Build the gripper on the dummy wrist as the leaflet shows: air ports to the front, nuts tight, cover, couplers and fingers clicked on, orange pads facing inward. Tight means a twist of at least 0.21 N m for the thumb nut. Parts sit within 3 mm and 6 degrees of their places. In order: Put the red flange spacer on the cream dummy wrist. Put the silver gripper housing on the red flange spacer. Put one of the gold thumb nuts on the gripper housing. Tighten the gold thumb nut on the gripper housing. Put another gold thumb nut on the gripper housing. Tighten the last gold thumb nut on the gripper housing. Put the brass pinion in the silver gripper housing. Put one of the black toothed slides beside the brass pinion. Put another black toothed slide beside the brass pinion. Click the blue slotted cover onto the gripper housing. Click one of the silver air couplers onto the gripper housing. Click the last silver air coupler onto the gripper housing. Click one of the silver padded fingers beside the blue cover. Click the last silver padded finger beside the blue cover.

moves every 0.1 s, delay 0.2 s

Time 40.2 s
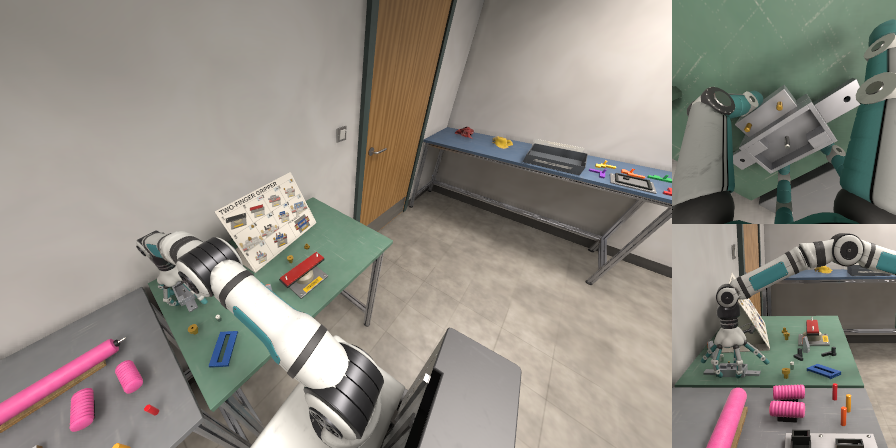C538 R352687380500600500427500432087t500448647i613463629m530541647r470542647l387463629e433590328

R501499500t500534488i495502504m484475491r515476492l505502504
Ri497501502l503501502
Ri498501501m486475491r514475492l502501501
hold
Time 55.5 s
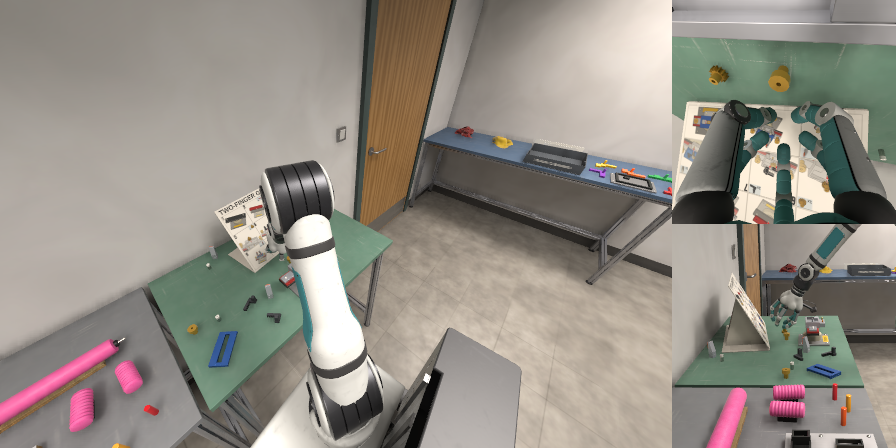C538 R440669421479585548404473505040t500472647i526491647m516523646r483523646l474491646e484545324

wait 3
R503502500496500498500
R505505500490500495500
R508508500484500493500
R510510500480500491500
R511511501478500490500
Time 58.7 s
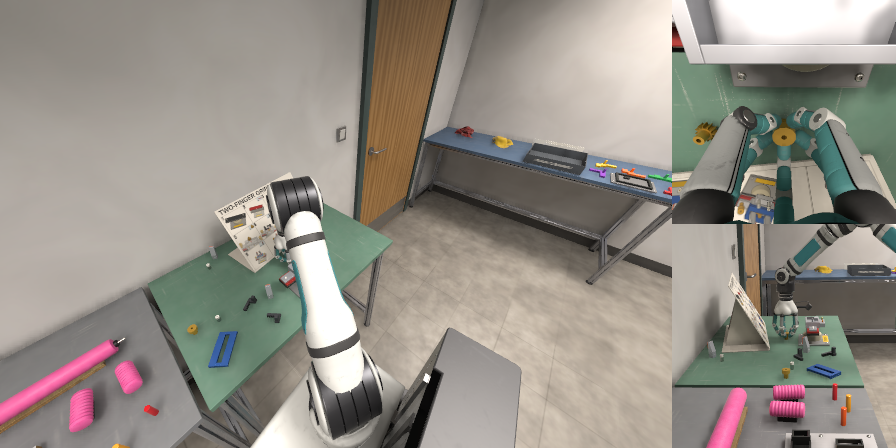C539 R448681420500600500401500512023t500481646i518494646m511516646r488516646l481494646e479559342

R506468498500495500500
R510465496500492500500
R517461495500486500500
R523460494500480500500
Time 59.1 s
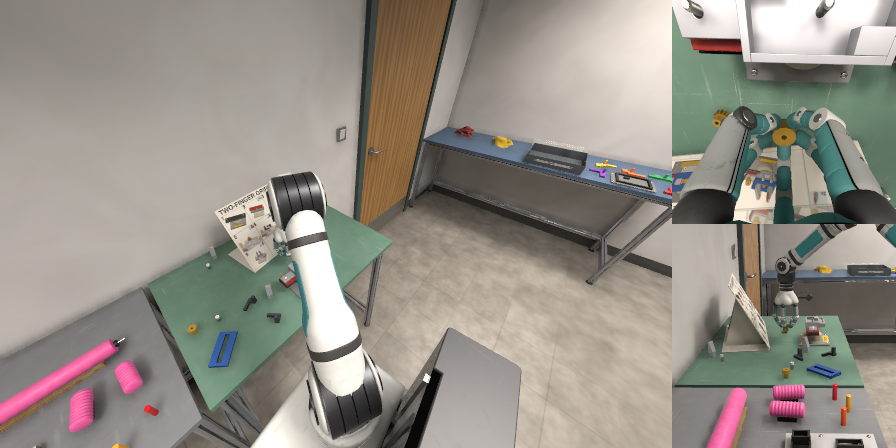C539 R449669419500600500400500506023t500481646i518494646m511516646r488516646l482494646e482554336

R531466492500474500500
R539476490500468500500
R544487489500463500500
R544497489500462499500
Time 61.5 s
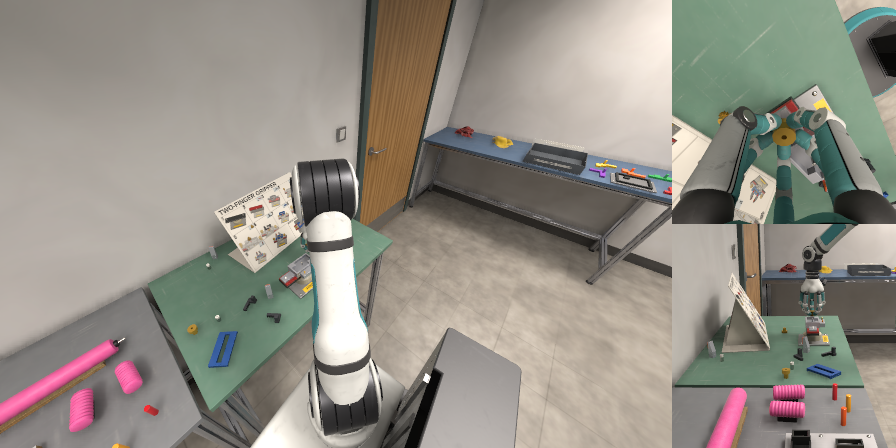C538 R479663412500600502432501427023t500481646i518494646m512516646r488516646l482494646e494545327

hold
hold
Ri490505495r505491495
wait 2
R501499499500521500500
R501499499500543500500
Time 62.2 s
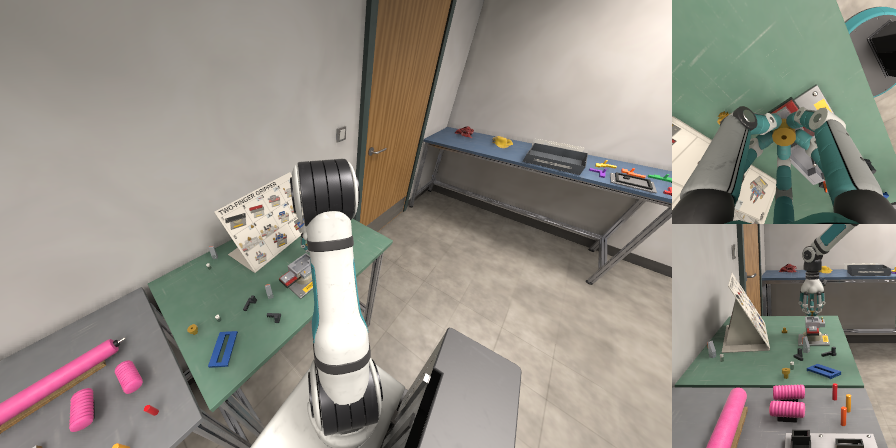C538 R479663412500600502432501427023t500481646i518494646m512516646r488516646l482494646e494545327

R501499499500551500500
R501499499500551500500
R501499499500551500500
R501499499500551500500
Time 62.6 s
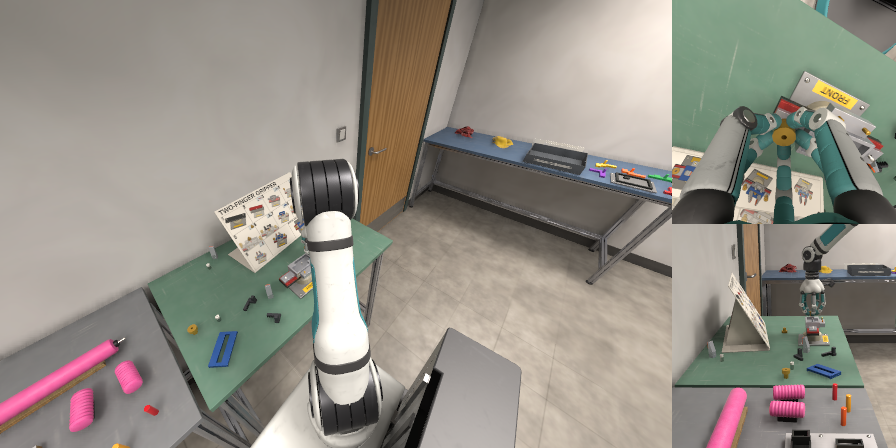C538 R479663412501600501401501488023t500481646i518494646m512516646r488516646l482494646e494545328

R501499499500551500500
R501499499500552499500
R501499499500552499500
R501500499500552500500
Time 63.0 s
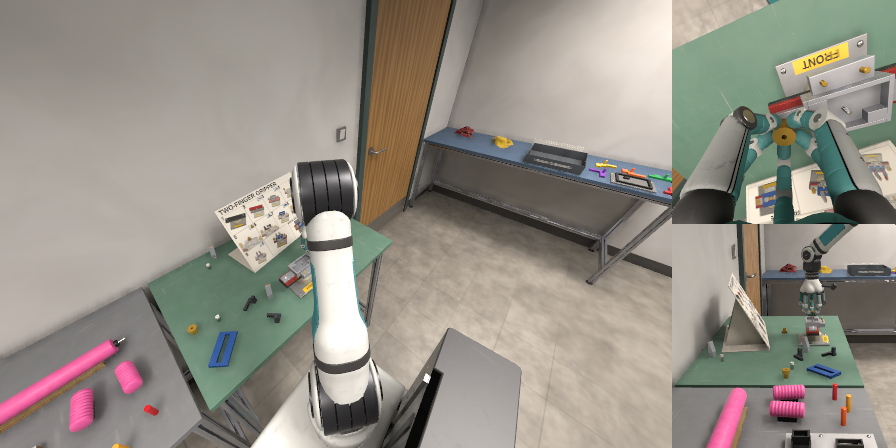C538 R479663412502600500420502560023t500481646i518494646m512516646r489516646l482494646e494545328

R501500499501553500500m493491495l510503495
R501499499500554500500
R501499500500554500500
R501500500500554500500
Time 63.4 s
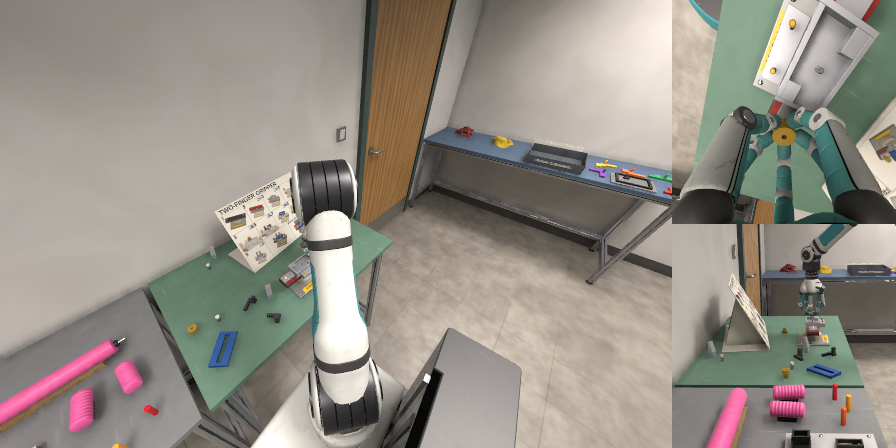C538 R479663412501600499487501599023t500481646i518494646m512516646r489516646l482494646e494546329

R501499499500554500500
R501499499500554500500
R501500499500554500500
R501500499500554500500
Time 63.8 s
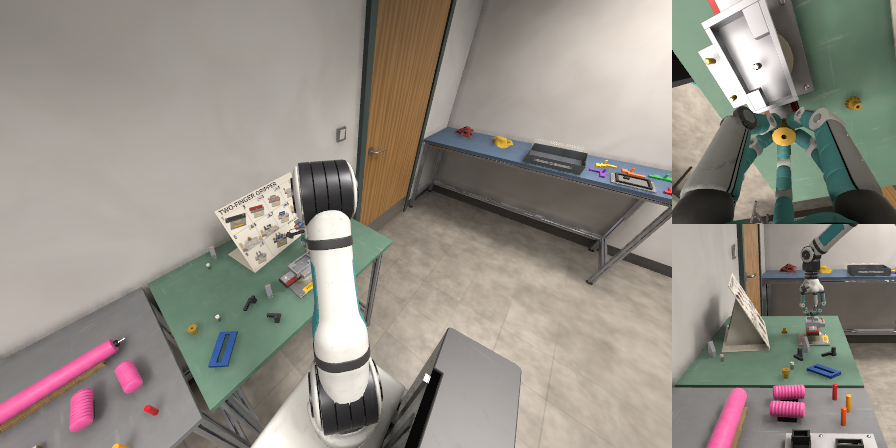C538 R479663412500600498563502578023t500481646i518494646m512515646r489516646l482493646e494546329

R501499499500554500500
R501499499500553500500
R501500499500553500500
R501500499500553500500
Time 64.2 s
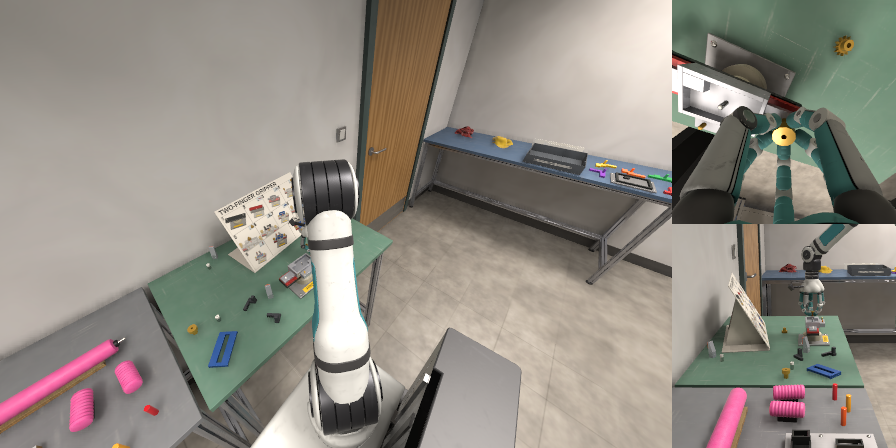C538 R479663412499600498600502508023t500481646i518494646m512515646r488515646l482493646e494546329

R501499499500552500500
R501500499500552500500
R501500499500552500500
R501499499500545500500
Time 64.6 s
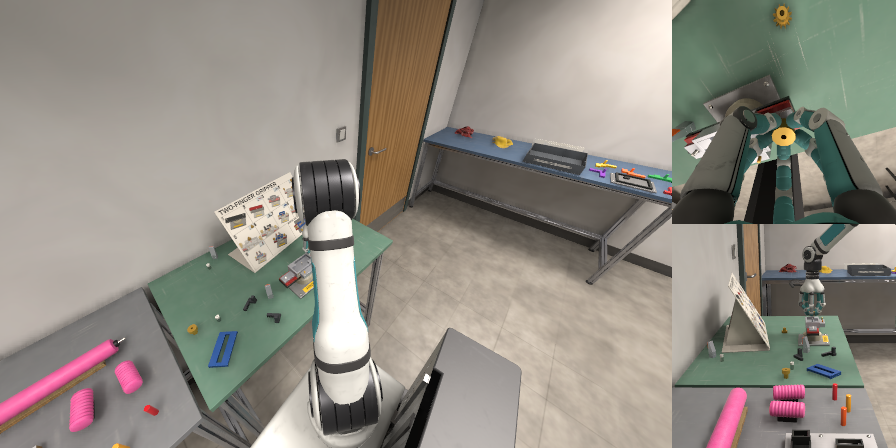C538 R479664412498600500576502435023t500481646i518494646m511515646r488515646l482493646e495545328

R501500499500525500500
R501500499500508500500
hold
hold
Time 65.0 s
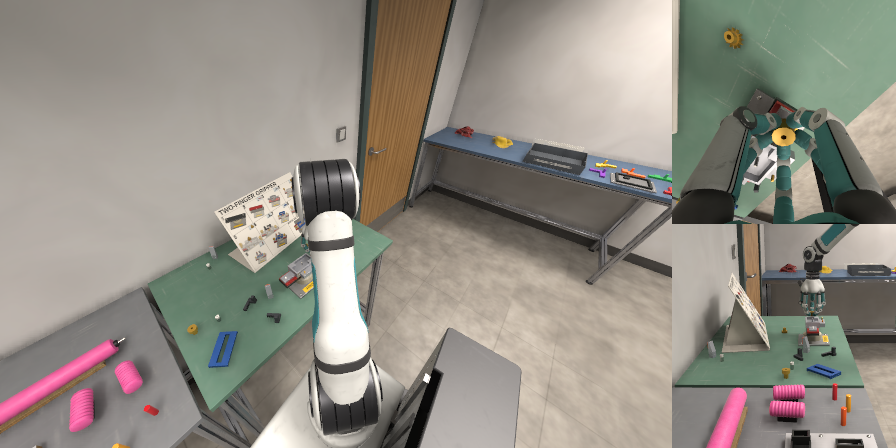C538 R479664412498600501543501410023t500481646i518494646m511515646r488515646l481493646e495545328

R501500499500498500500t500505498i494503497m497494497r503494497l507503497
R501500499500496500500t500501499i498501499m499499499r501499499l502501499
R501500499500492499500t500499500i501500500m500501500r500501500l499500500
R501500499500485499500r500501500
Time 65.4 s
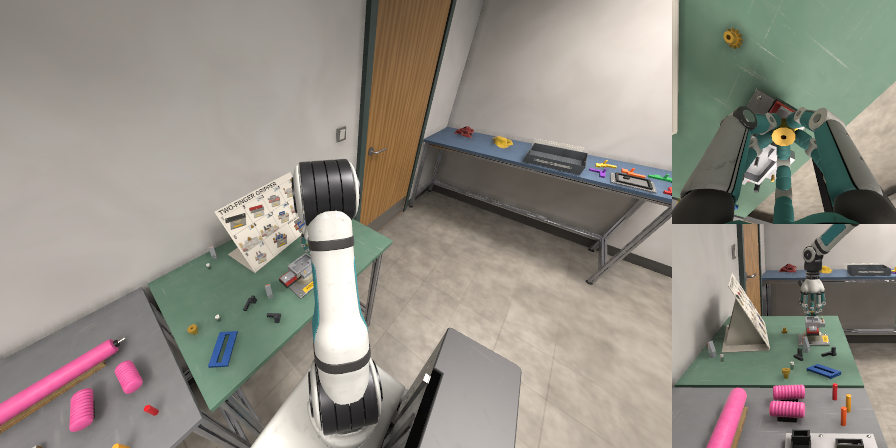C538 R479664412498600500545501411023t500480646i518494646m511516646r488516646l481493646e495545328

R501500499501470500500t500499500i501500500m501500500r500501500
R501499499501455500500i501499500m501500500r500501500l499500500
R500498499500448499500t500498500i502499500m502502500r499502500l498500500
R500498499500447499500t500498499m502502500l498500499
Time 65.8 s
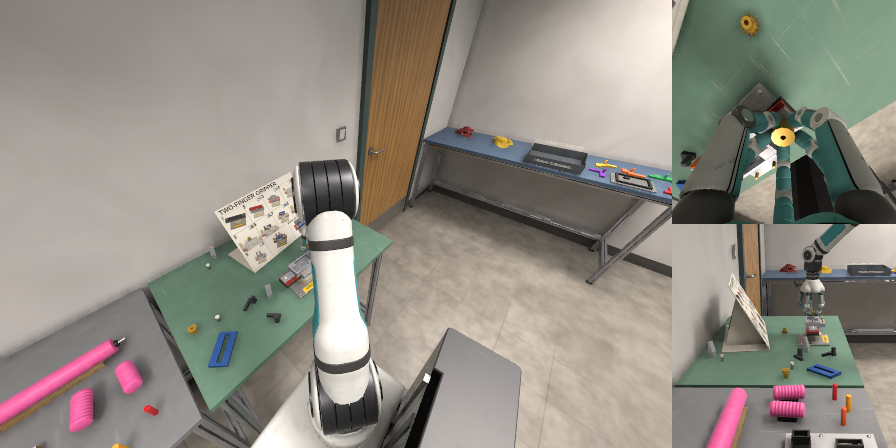C538 R479664412499600501578501437027t500478647i520493647m512517646r487517646l479492647e494545328

R500499499500447500500
R501499499500447500500t500499500i502499500l499500500
R501499499500448500500i502500500m501501500r500501500
R500499499500448500500
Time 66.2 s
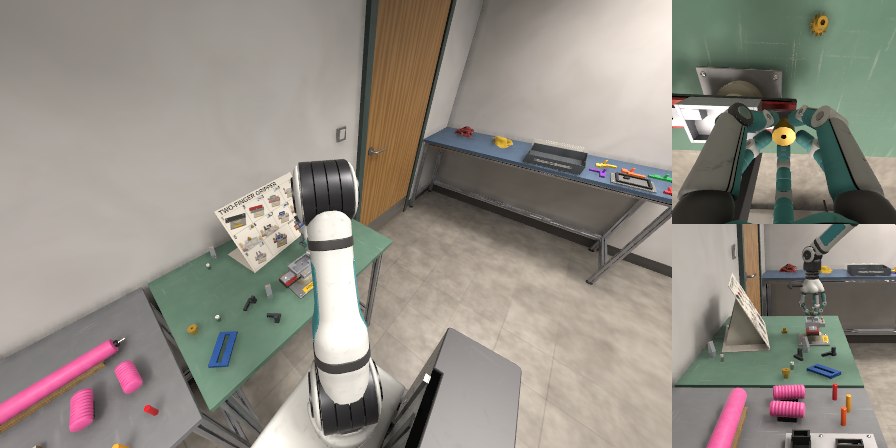C538 R479664412500600500598500521031t500476646i522492646m514519646r486518646l478492646e494545328

R500499499500447500500
R501499499500447500500
R501498499500447500500
R501498499500447500500
